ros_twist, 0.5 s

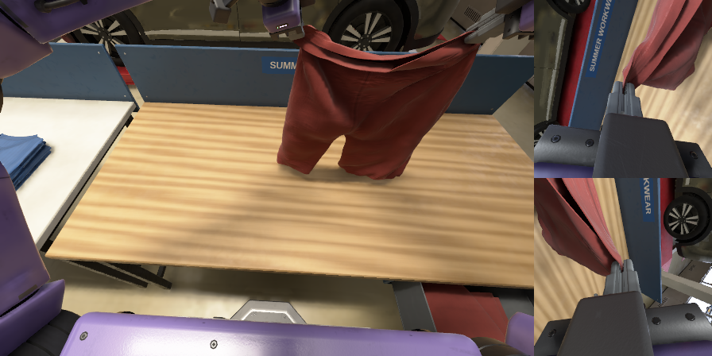R 583 -357 1309, 68 -2 -74, 74 -1 68, 4. L 585 -26 1308, 66 -30 -68, -74 -12 -67, 4. Base. Head 3 54. Camera 123 4 1471, 58 3 -81, 5 -100 0

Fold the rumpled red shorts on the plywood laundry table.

right_twist: {linear: {x: -0.001, y: -0.001, z: 0.000}, angular: {x: 0.00, y: -0.01, z: 0.00}}
right_gripper: {position: 0.001}
left_twist: {linear: {x: 0.000, y: 0.000, z: 0.000}, angular: {x: 0.00, y: 0.00, z: 0.00}}
left_gripper: {position: 0.005}
cmd_vel: {linear: {x: 0.000, y: 0.000}, angular: {z: 0.000}}
head: {pan: 0.00, tilt: 0.00}
